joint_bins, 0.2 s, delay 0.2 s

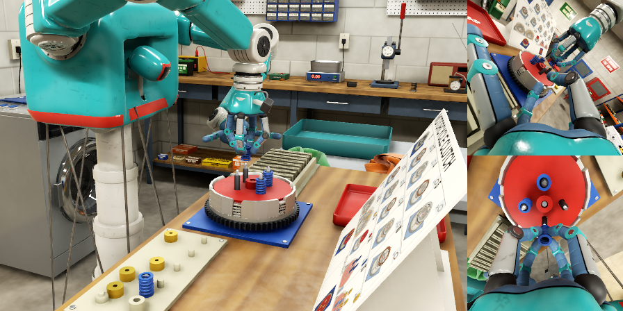R joints 101 53 -105 108 -78 63 74, 431 -185 994, 0 -1 -100, -100 9 0, 16, tips 0 -15 122, 15 0 122, 0 14 122, -15 0 122. L joints 84 25 -127 113 -55 -72 -39, 388 -44 979, 52 -85 1, 0 2 100, 12, tips 0 13 123, 96 0 109, 0 -13 123, -93 0 111. Torso joints 508. Base. Camera 657 -1074 1242, -26 92 -28, 96 28 2

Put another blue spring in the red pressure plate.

126 127 127 128 126 126 129 3 128 128 128 128 128 128 128 128 128 128 128 128 128 128 128 128 128 128 128 25 128 128 128 128 128 128 128 128 128 128 128 128 128 128 128 128
